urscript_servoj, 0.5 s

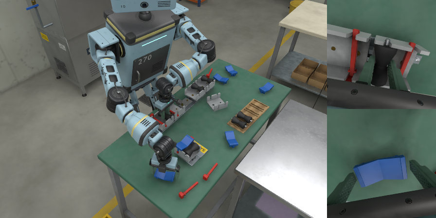R joints 96 28 -99 39 94 -74 -113, 634 -351 31, 0 -1 -100, 83 56 0, 110. L joints 104 -8 -104 86 88 -76 105, 364 -124 72, 0 0 -100, 17 -99 0, 27. Torso joints 479. Base. Camera 1202 -788 1150, -57 44 -69, 63 77 -3
servoj([1.6782, 0.4815, -1.7268, 0.6820, 1.6491, -1.2947, -1.9674]) # right
rq_move(0) # right
servoj([1.8067, -0.1425, -1.8199, 1.5027, 1.5319, -1.3221, 1.8244]) # left
rq_move(192) # left
set_torso([0.479])
set_base([0.000, 0.000, 0.0000])

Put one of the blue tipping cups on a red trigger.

servoj([1.6796, 0.4839, -1.7271, 0.6872, 1.6484, -1.2947, -1.9644]) # right
rq_move(53) # right
servoj([1.8061, -0.1425, -1.8212, 1.5036, 1.5304, -1.3209, 1.8256]) # left
rq_move(167) # left
set_base([0.000, 0.000, -0.0001])
